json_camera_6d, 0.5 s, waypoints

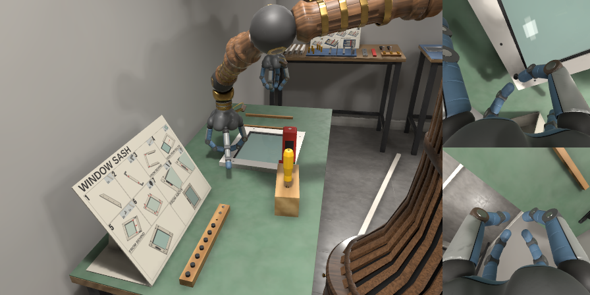R 283 -325 1781, 6 89 46, -91 -14 40, 44, tips 0 -32 179, 32 0 179, 0 31 179, -31 0 179. L 22 13 1300, 6 88 46, 100 -7 0, 19, tips 0 19 162, 145 0 158, 0 -20 163, -146 0 158. Base. Camera 653, -6 -89 -46
{"right": {"position": [0.283, -0.325, 1.781], "rotation": [-0.417, 0.440, -0.795, -0.907, -0.141, 0.397], "gripper": 0.044, "thumb": [0.000, -0.032, 0.179], "index": [0.032, 0.000, 0.179], "middle": [0.000, 0.031, 0.179], "ring": [-0.031, 0.000, 0.179]}, "left": {"position": [0.022, 0.013, 1.300], "rotation": [-0.037, -0.461, 0.887, 0.997, -0.072, 0.004], "gripper": 0.019, "thumb": [0.000, 0.019, 0.162], "index": [0.145, 0.000, 0.158], "middle": [0.000, -0.020, 0.163], "ring": [-0.146, 0.000, 0.158]}, "base": [0.000, 0.000, 0.000]}

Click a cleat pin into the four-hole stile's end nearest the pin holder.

{"right": {"position": [0.283, -0.325, 1.781], "rotation": [-0.417, 0.440, -0.795, -0.907, -0.142, 0.397], "gripper": 0.044, "thumb": [0.000, -0.032, 0.179], "index": [0.032, 0.000, 0.179], "middle": [0.000, 0.031, 0.179], "ring": [-0.031, 0.000, 0.179]}, "left": {"position": [0.005, 0.024, 1.305], "rotation": [-0.038, -0.456, 0.889, 0.997, -0.073, 0.005], "gripper": 0.019, "thumb": [0.000, 0.019, 0.162], "index": [0.146, 0.000, 0.158], "middle": [0.000, -0.019, 0.162], "ring": [-0.146, 0.000, 0.157]}, "base": [0.000, 0.000, 0.000]}
